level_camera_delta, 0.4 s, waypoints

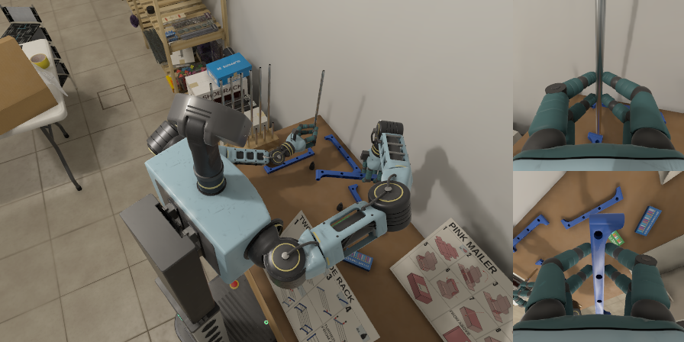R 383 1004 713, -1 100 0, -12 0 -99, 14, tips 19 -15 131, 19 15 131, -19 15 131, -19 -15 131. L 228 1104 1018, 75 -1 66, 66 0 -75, 4, tips 19 11 131, 19 -9 130, -19 -9 131, -19 11 130. Base. Camera 1273, -1 81 59, 100 1 0

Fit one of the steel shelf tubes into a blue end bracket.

R500499500500501499486t500505499i500491496m500492497r500509497 L502516502500500500496t500488495i500518491m500519490r500484492 B500500500
